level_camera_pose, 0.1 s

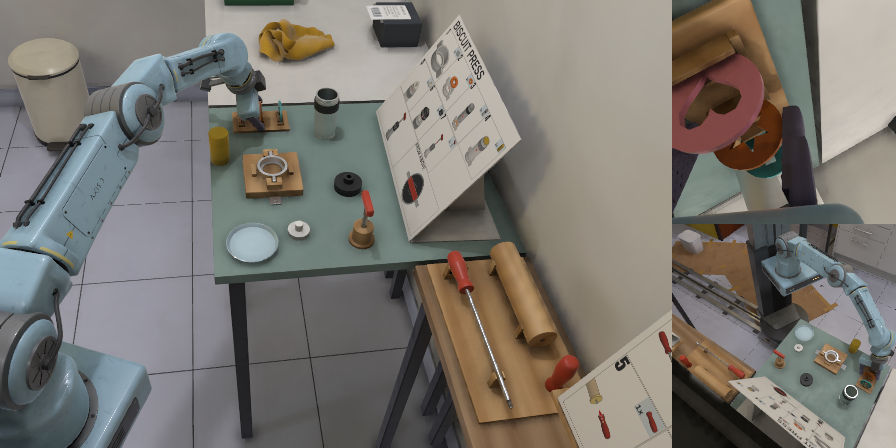R -113 843 1144, 32 86 40, -15 -37 91, 61. Base. Camera 1690, 6 74 67, 100 -8 0
R472711536532586540485463591061 B500500500

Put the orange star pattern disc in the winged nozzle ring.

R472711536532586541484462591048
